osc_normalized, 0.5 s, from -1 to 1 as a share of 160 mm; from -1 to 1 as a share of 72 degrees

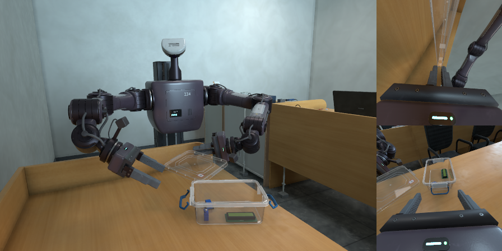R 709 -289 864, 34 79 -50, 92 -39 0, 94. L 469 -67 831, -56 -81 -18, 4 -25 97, 9. Camera 1306 -439 1123, -91 37 -20, 38 92 -3

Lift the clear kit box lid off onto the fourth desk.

[-0.003, -0.004, 0.000, 0.000, 0.000, 0.000, -0.70, 0.006, -0.017, -0.137, 0.062, 0.026, 0.001, 0.99]
